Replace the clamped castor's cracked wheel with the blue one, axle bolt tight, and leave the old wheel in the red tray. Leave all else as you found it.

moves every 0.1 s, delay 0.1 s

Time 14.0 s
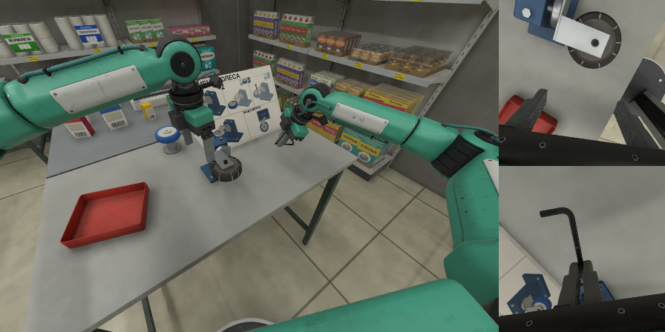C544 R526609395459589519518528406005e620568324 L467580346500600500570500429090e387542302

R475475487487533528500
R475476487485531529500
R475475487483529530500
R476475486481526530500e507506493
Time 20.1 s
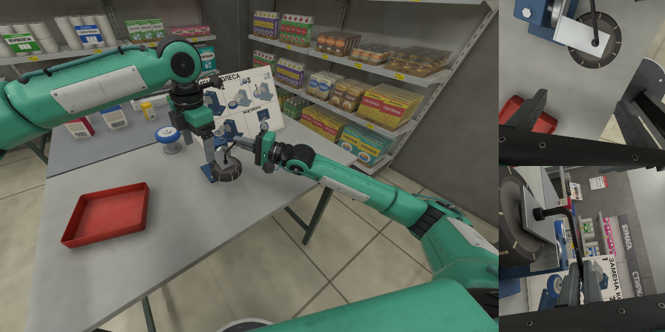C544 R487592376410500543500400500005e619610310 L467580346500600500570500429090e387542302

R494499498501495500500
R492499498500492500500
R490499498499492500500
R489499497499493500500
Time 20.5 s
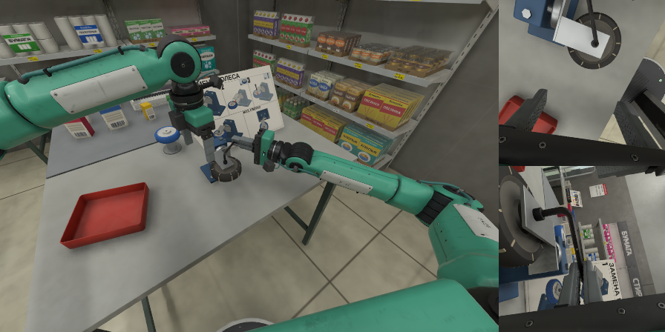C544 R485592376407499537501400500005e621596316 L467580346500600500570500429090e387542302

R488499498500492500500
R486500499500489500500
R485500498500486499500
R484500497500484499500
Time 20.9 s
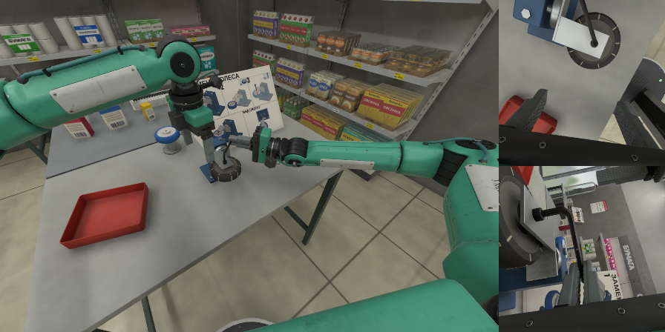C544 R483592377403498525502400499005e618569326 L467580346500600500570500429090e386542302

R484500497500484499500
R484501496500484499500
R484501495500483499500
R485501494500482500500
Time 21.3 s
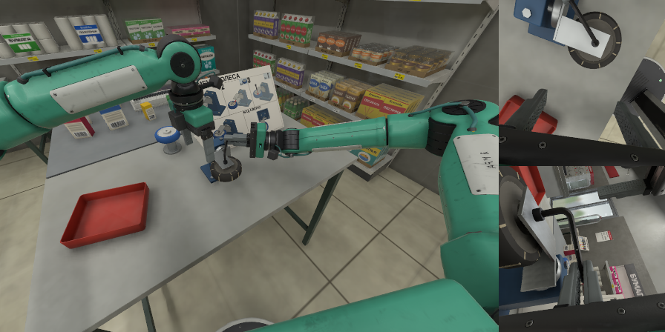C544 R478592377400499498501400500005e603551334 L467580346500600500570500429090e387542302

R485501494500482500500
R486501493500483499500
R490501494501486499500
R494501495501493500500
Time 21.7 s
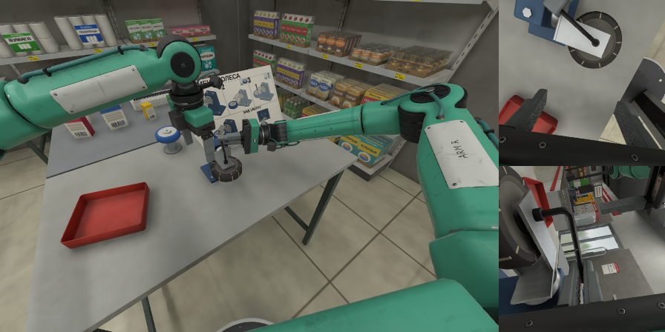C544 R474592375403500474500400500005e593549338 L467580346500600500570500429090e387542302

hold
hold
L494500498501495500520
L485501498502489501500
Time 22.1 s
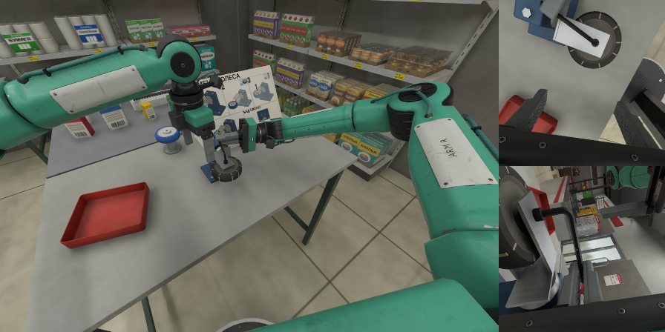C544 R473592375405500469500400500005e589549340 L467580346500600500571500429090e386542302

R499501498 L472502497504478502500
R499500498 L460504496506468502500
R499498498 L451505496508461501500
R499496498 L446505495509457501500e464501469
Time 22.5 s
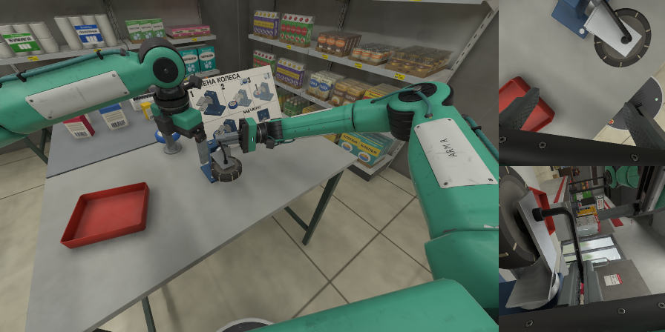C544 R473592375405500468500400500005e589549340 L456581345497600505589505454110e379542296

R499493498 L445505495510456500500e465500466
R500489499 L446505495510457499500
R501485500499502500500 L449504495510459498500
R503483501499505500500 L455504496510464498500
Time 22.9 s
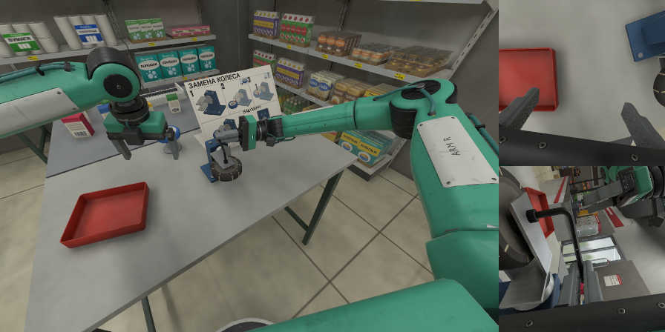C544 R473588375405500469500400500005e591546339 L430583343490598517597506525110e360544278

R508482505500511500500 L469503497507475499500
R513483509500518500500 L482501498504485499500
R518486512500524500500 L493500499502493500500
R520487514500527500500
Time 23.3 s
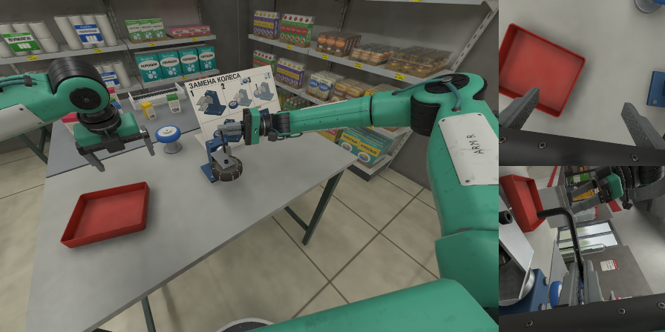C544 R476582377401500484500400500005e599544336 L419585342486597521583500555110e356545272

R521489515500528500500 L501499499
R521491514501526500500
R517495510502519498500
R512498506502512497500 L500499499
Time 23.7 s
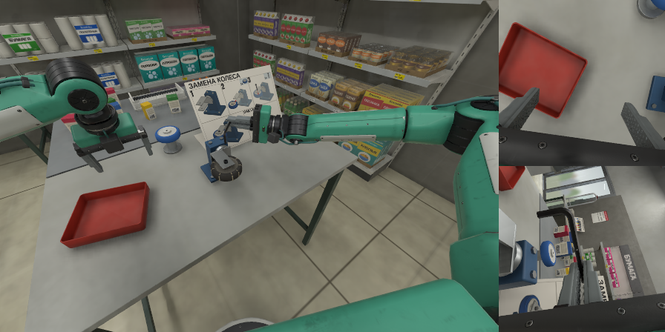C544 R485578385404500527500400499005e619557326 L418585342485597521582500557110e355546272

R509499504503508497500
R507499503504507497500
R507498503504507497500
R512500504507505491500e505524493
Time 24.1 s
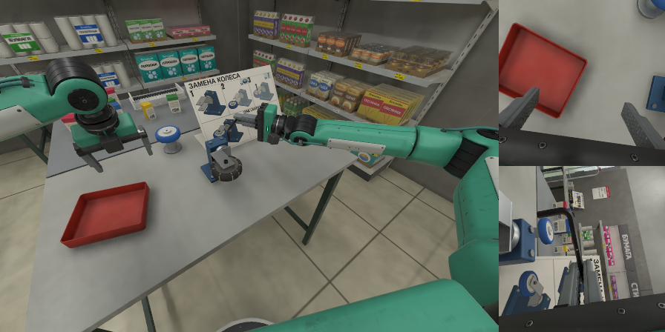C544 R488578387408503539494400495005e623574322 L418585342485597521582500557110e355546272

R516502506514501483500e507484496
R517502505519498478500e506477498
R516504504520495475500e504495497
R516506504520492474500
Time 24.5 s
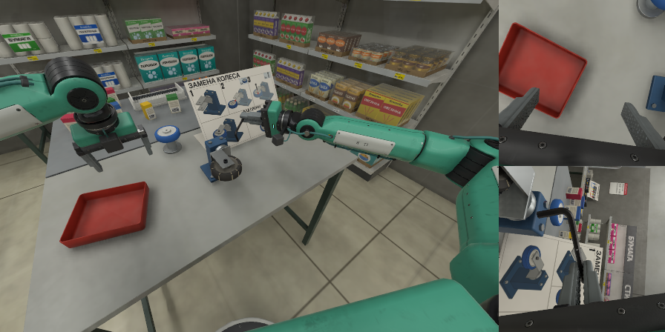C544 R495579390411518542469408474005e626570320 L418585342485597521582500557110e355545272

R517507505521489473500
R519506505523486471500
R521509505523483469500
R522512506523481469500
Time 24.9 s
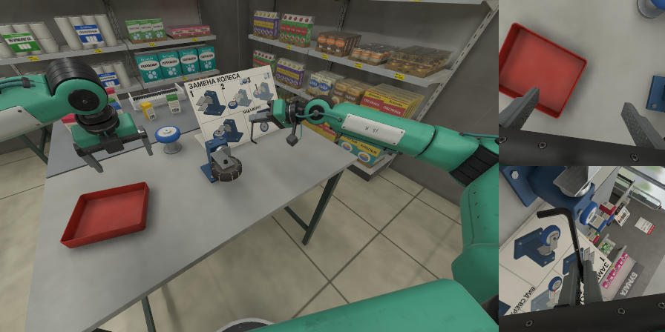C544 R502582392415539537447435446005e627568320 L418585342485597521582500557110e355546272

R522514506522478471500
R522517506520476472500
R523519506519474472500
R523519506518471473500e488492510
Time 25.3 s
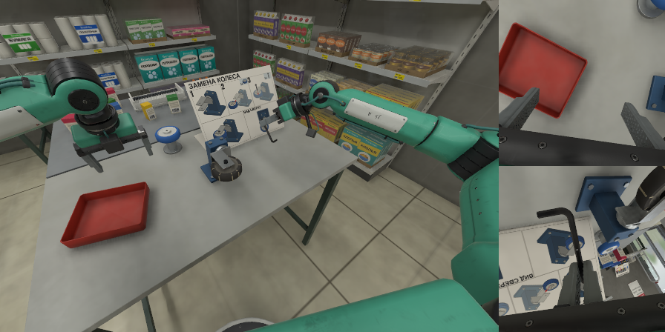C544 R513590395429566527455487412005e624565322 L418585342485597521582500557110e355546272

R523519505516469474500e488491510
R524519505514468475500 Le500499500
R524523505512466476500
R524525506510465478500
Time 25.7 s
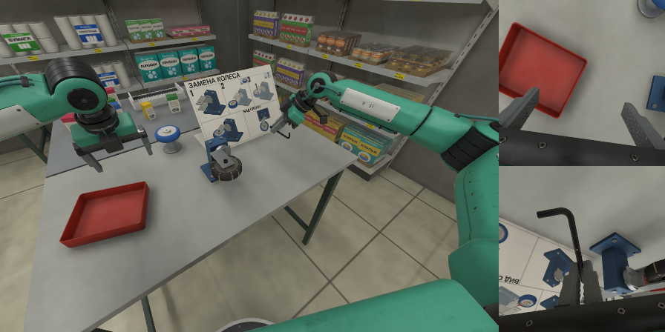C544 R523598398449584515501518402005e619562326 L418585342485597521582500557110e355545271

R523529505508464479500
R524529505506462480500
R524529505504461482500
R524530505501461483500
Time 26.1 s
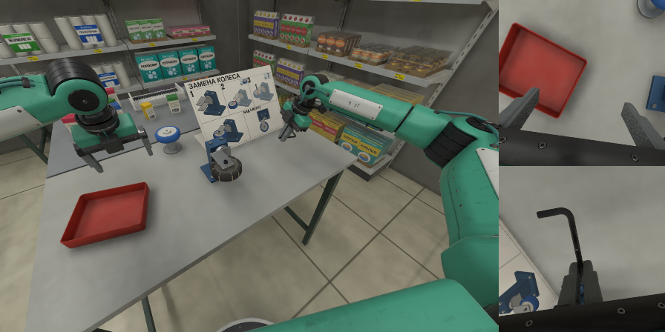C544 R534611401472596502558519421005e612563331 L418585342485597521582500557110e355545271

R522530504499464485500
R518529504499470488500
R513527502499479492500
R507524500499489496500
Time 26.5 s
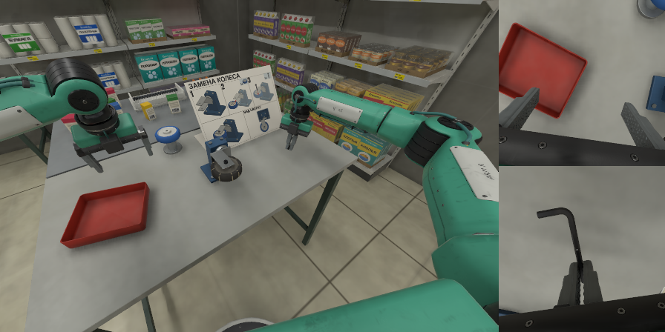C544 R543624403493599492591503458005e605566334 L418585342485597521582500557110e355545271

R503518499
R500510499
R500505499
R500504499500500500519
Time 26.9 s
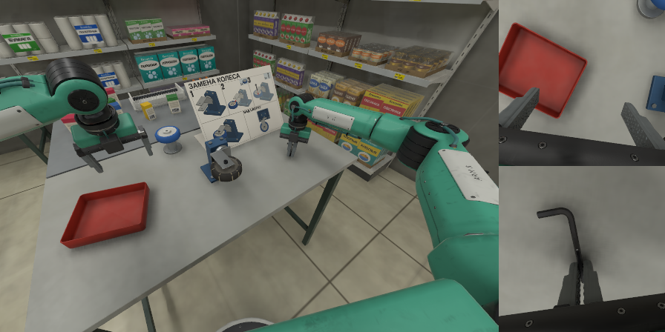C544 R544631403496599490593500463005e604568335 L418585342485597521582500557110e355545271

hold
hold
hold
R500499499
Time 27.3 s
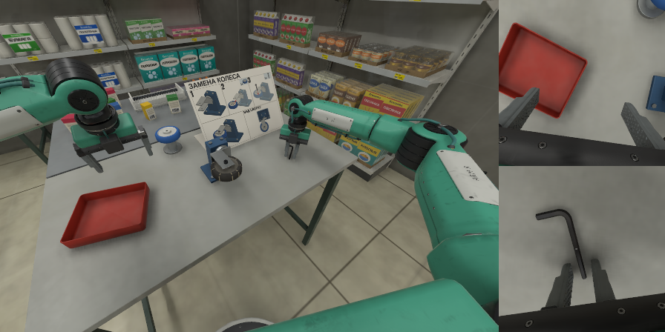C544 R544632403496599490593500463024e604568335 L418585342485597521582500557110e355545271

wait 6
R501493499
R500485499500501500500
R497476497500506499500
R492471493500514498500
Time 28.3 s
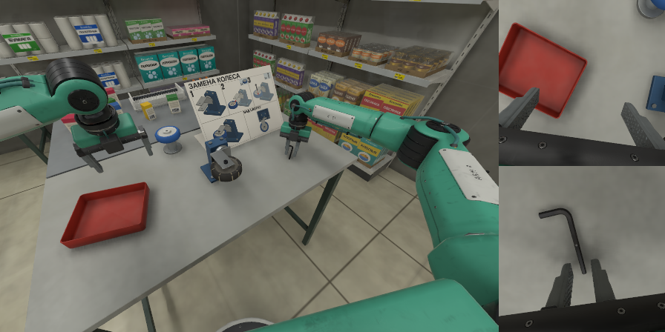C544 R543627403496599490592500460024e604566335 L418585342485597521582500557110e355545271

R484471488500529497500
R478475483499542496500e496486503
R474477480499550495500
R472479478499554495500
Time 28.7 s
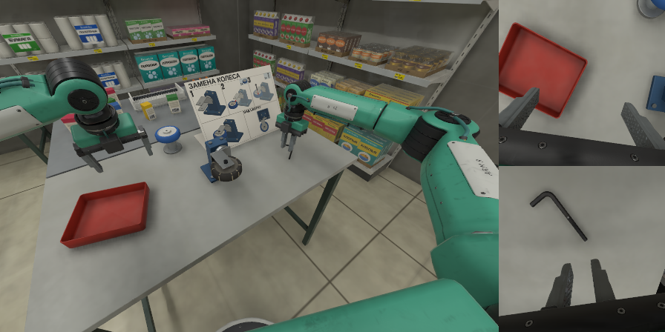C544 R535616397497600492556495417024e604560335 L418585342485597521582500557110e355545271

R471479478499555495500
R471479478499555496500
R471480478499555496500
R472480479499555496500e486486505
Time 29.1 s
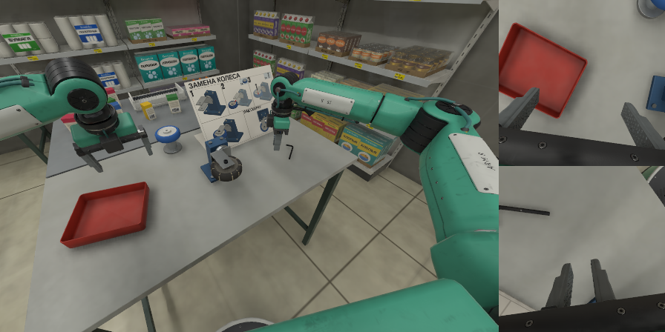C544 R524608389497600494487494401024e601556336 L418585342485597521582500557110e355545271

R471479478499556496500e485485505
R472479478500555497500e484485505
R472480478500555497500e482485505
R472480479499556497500e480485505
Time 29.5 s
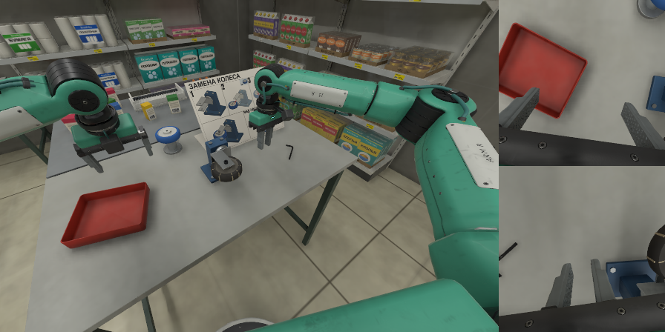C544 R510599378498600496413497451024e594548338 L418585342485597521582500557110e355545271

R472480479499555497500e480484504
R472479478500555498500
R471479478501555498500
R472480478500555498500
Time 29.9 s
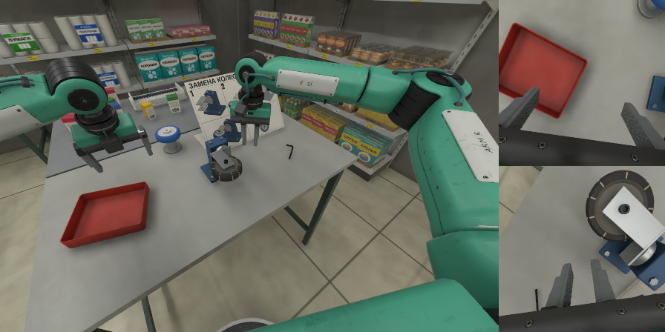C544 R497590369499600498405499530024e586540339 L418585342485597521582500557110e356545271

R472480478500556498500
R473481479500555498500
R474485480500550499500
R478494483500543499500e479485499
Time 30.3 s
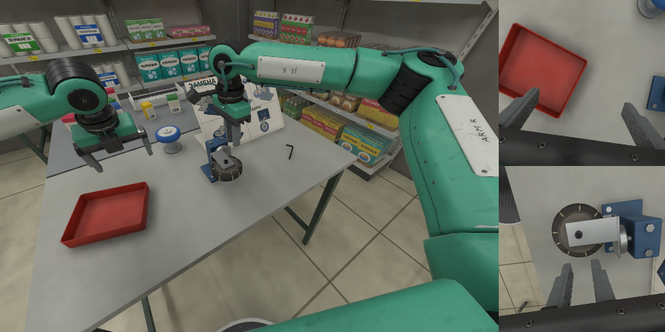C544 R485583361500600499455500589024e577532339 L418585342485597521582500557110e356545272

R486510488500530500500
R493524493500516500500
R499529497500507500500
R501526499
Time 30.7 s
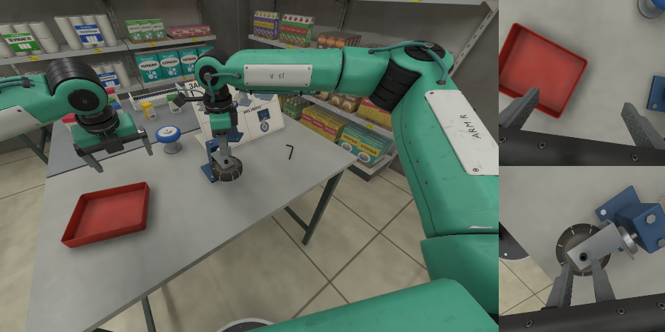C544 R481590358500600500483500599024e573531340 L418585342485597521582500557110e356545272

R501518499
R501509498
R501504499
hold
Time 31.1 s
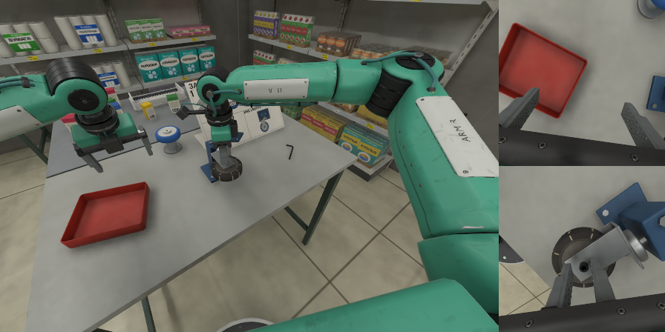C544 R481597357500600500484500599024e573535341 L418585342485597521582500557110e356545271

hold
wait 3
R502499499
hold
hold
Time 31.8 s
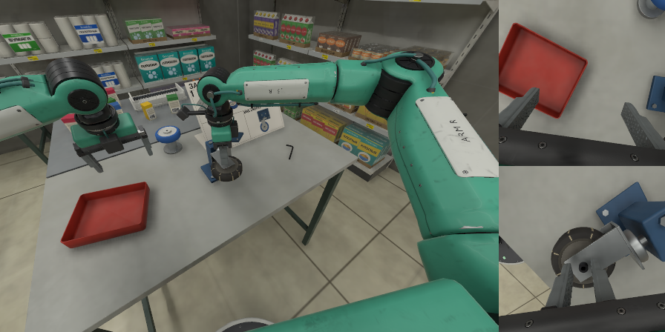C544 R481597358500600500484500599024e573536341 L418585342485597521582500557110e356545271

hold
R503500500
R504502501
R504505501
R502506500
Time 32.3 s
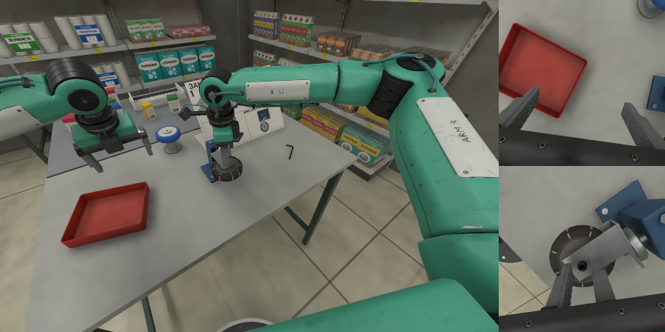C544 R482598358500600500484500599024e574536341 L418585342485597521582500557110e356545272

R501504499
R500502499500500500475
R501501499
hold
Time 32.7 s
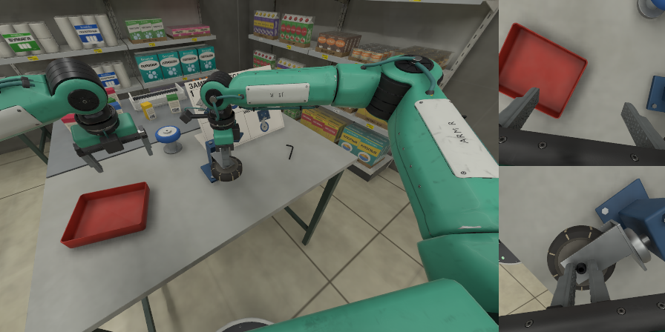C544 R482600358500600500484500599012e574537341 L418585342485597521582500557110e356545272

hold
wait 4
R501500499500496500500
R501500499500475501500
R501500499501453501500
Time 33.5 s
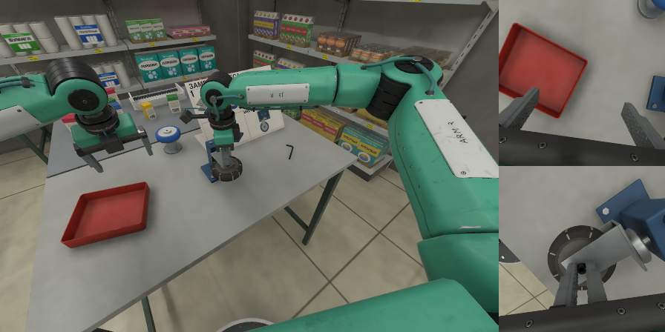C544 R482600358500600500482500598012e574537341 L418585342485597521582500557110e356545272

R501500500501443501500
R501500500501441501500
R501500500501440501500
R501500500501440501500e500506501
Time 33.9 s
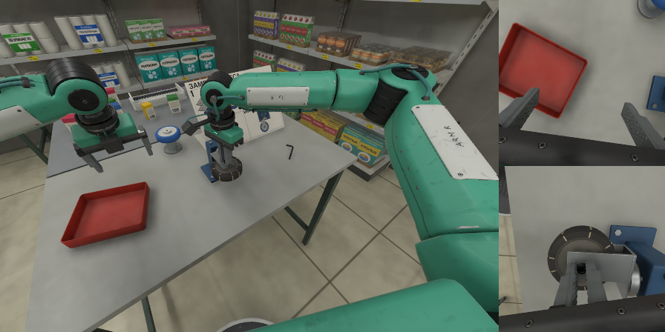C544 R482600358500600500413500548012e574542342 L418585342485597521582500557110e356545272

R501500500501441501500
R501500500501441501500
R501500500501440501500
R501500500501440501500
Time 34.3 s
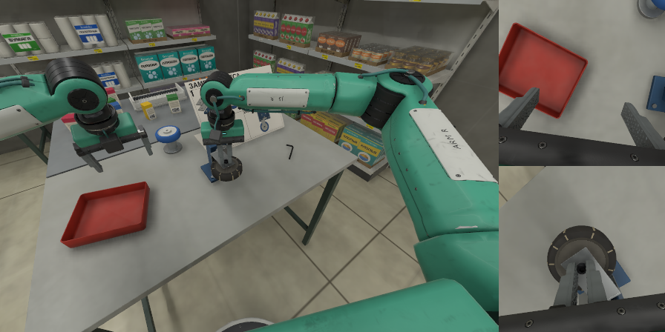C544 R482599358500600500403500474012e574543342 L418585342485597521582500557110e356545272

R501500500500440501500
R501499500500441501500
R501499500501441501500e499505501
R501499500501440501500
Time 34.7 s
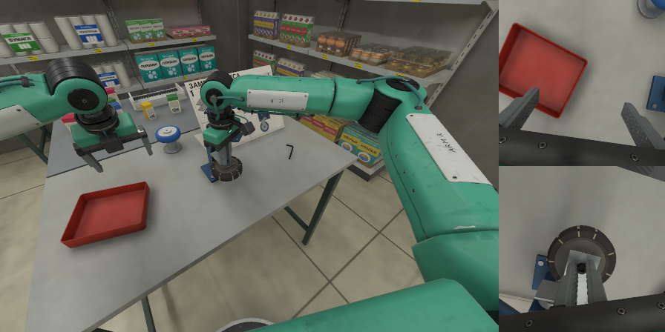C544 R482599358500600500459500409012e574547343 L418585342485597521582500557110e356545272

R502499500501441501500
R502499500501441501500
R502499500501441501500
R502499500501441501500
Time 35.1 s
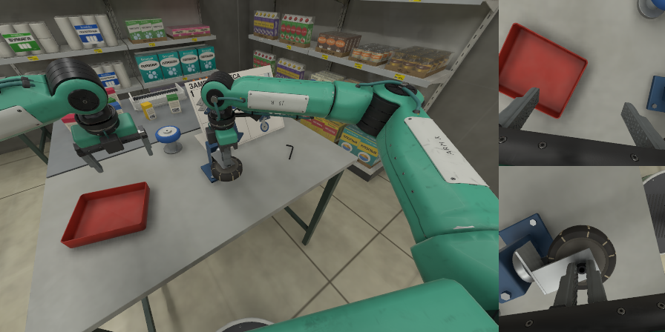C544 R482600358500600500554500416012e575550343 L418585342485597521582500557110e356545272

R501499500501441500500e497504501
R502499500501441500500
R502499500501441501500
R502499500500440500500
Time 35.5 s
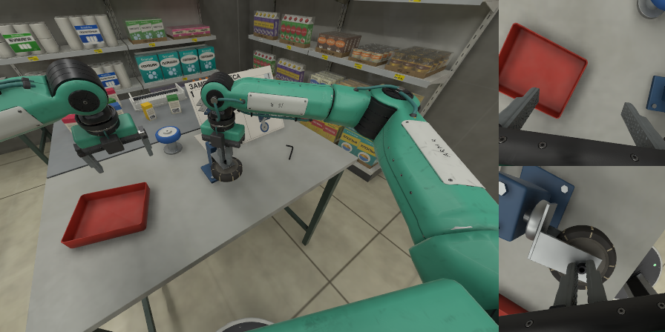C544 R482600358500600500599500489012e575553344 L418586342485597521582500557110e356545272

R502499500501441500500
R502499500501441501500e499500500
R502499500501441501500
R502499500501445500500
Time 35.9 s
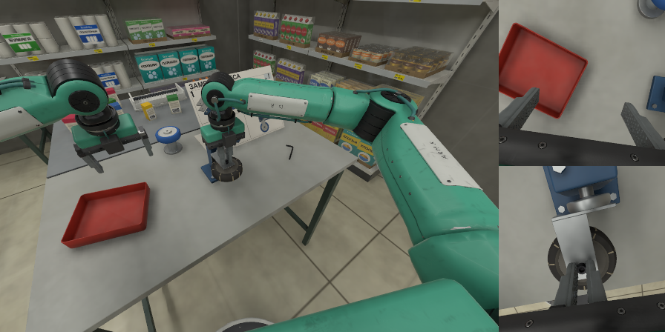C544 R482600358500600500571500570012e575553344 L418585342485597521582500557110e356545272

R502499500501466500500
R502499500500488500500
hold
hold
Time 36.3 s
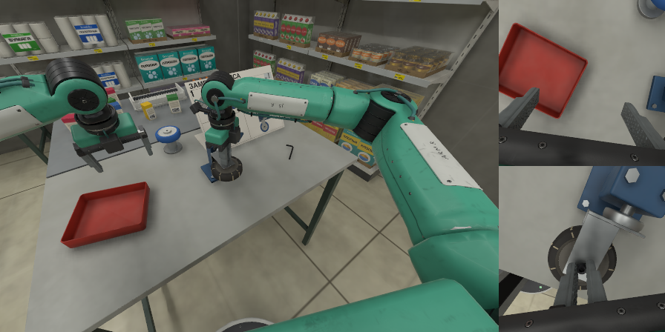C544 R482599358500600500537501593012e575553344 L418585342485597521582500557110e356545272

R502499500501500500510
R502499500501500500507
hold
hold
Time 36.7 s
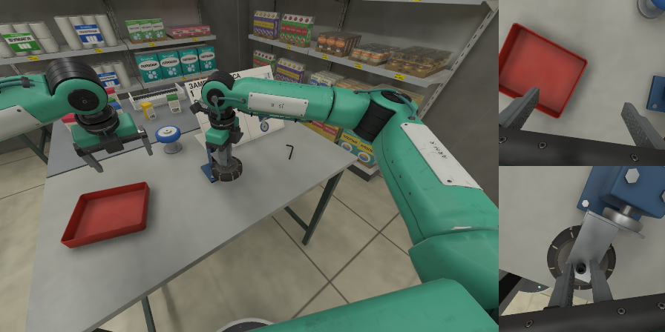C544 R482600358500600500536500593019e575553344 L418585342485597521582500557110e356545272

R501499499500504500500
R501499499500523500500
R501499499499544500500
R501499499499554500500
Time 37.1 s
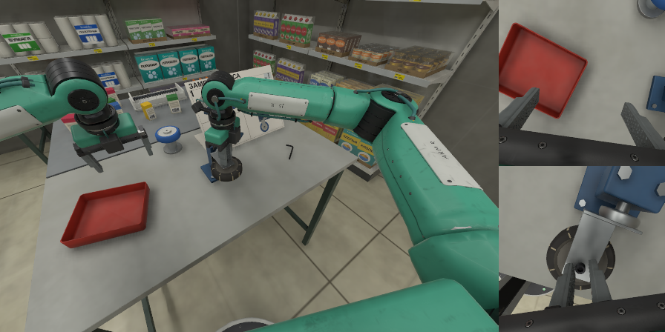C544 R482600358500600500557500582019e575553343 L418585342485597521582500557110e356545271

R501499499500555499500
R500499499500555499500
R500499499499555500500e498496500
R501500499499555500500
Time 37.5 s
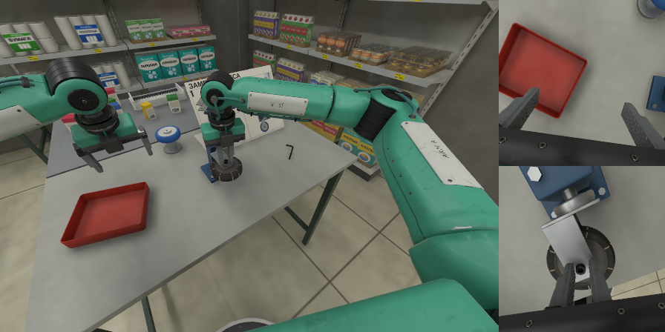C544 R482599358500600500599500514019e574552343 L418585342485597521582500557110e356545272

R501499499500556500500
R501499499500555500500
R501499499500555500500
R501500499500556500500e500494499
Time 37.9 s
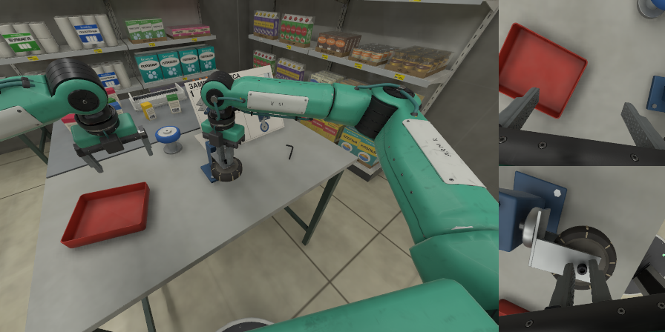C544 R482600358500600500584500445019e575551343 L418585342485597521582500557110e356545271

R501499499499555500500
R501498499499555500500
R501499499500556499500
R501500499500556499500
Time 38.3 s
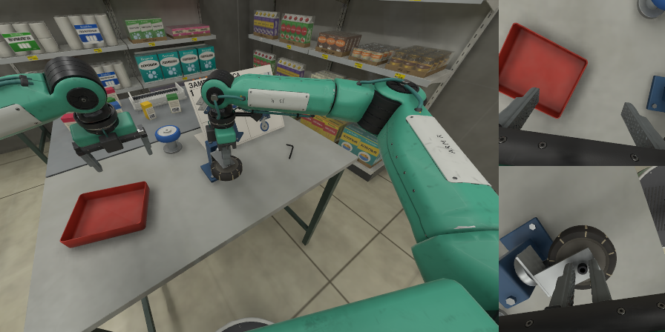C544 R482599358500600500517500401019e575548343 L418585342485597521582500557110e356545271

R501499499500555500500
R501499499500555500500
R501499499499555500500
R500499499499555500500e499492499
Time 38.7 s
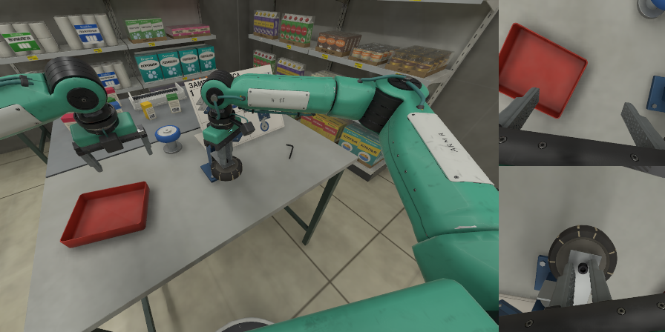C544 R482599358500600500438500421019e575546343 L418585342485597521582500557110e356545271

R501499499500555499500
R501499499500556499500
R501500498500556500500
R501499499500555500500
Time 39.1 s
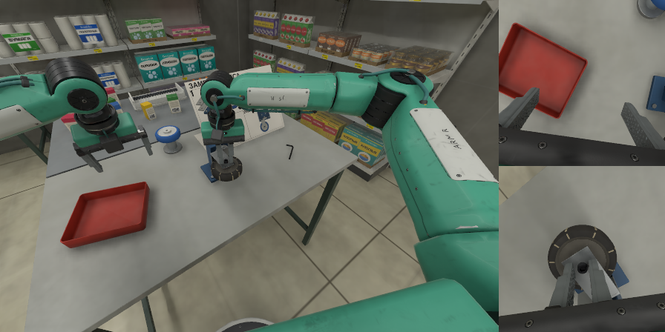C544 R482599358500600500400500492019e575543342 L418585342485597521582500557110e356545272

R501499499499551500481
R500499499499532500500
R501499499500512499500
hold
